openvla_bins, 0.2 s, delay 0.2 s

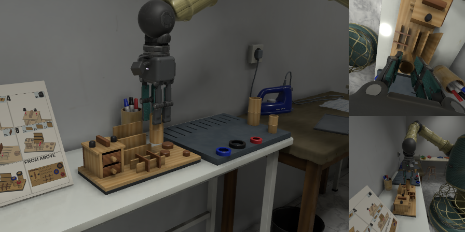R -46 -4 871, -2 96 29, -64 -23 73, 32. Camera 377, 2 -96 -28

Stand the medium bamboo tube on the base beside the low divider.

137 130 136 128 128 128 51
